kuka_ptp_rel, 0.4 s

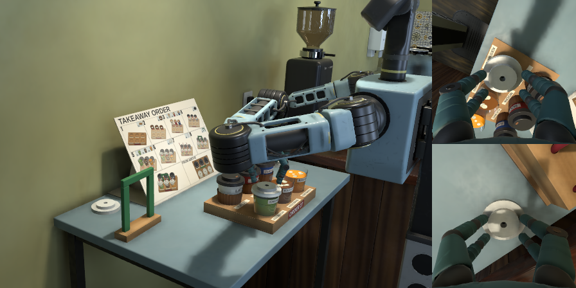R joints 85 57 -104 77 -89 72 -118, 525 -382 34, 0 0 -100, 74 -67 0, 50, tips 19 -33 131, 19 33 131, -19 34 131, -19 -33 131. L joints 73 46 -75 133 -97 98 113, 334 110 145, 1 -2 -100, 89 46 0, 55, tips 19 36 131, 19 -36 131, -19 -36 131, -19 35 131. Torso joints 704. Base. Camera -187 1204 612, 51 -80 -30, -84 -55 4

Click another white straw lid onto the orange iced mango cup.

R: PTP_REL {A1 -0.67, A2 -0.38, A3 0.03, A4 -0.74, A5 0.02, A6 -0.53, A7 -0.32}
R: GRIP(55.7)
R: SET_thumb({thumb_x 0.0, thumb_y -3.8, thumb_z 0.3})
R: SET_index({index_x 0.0, index_y 3.4, index_z 0.6})
R: SET_middle({middle_x 0.0, middle_y 3.2, middle_z 0.6})
R: SET_ring({ring_x 0.0, ring_y -4.7, ring_z 0.5})
L: PTP_REL {A1 0.95, A2 12.15, A3 4.45, A4 -6.12, A5 3.74, A6 0.54, A7 -15.89}
L: GRIP(55.5)
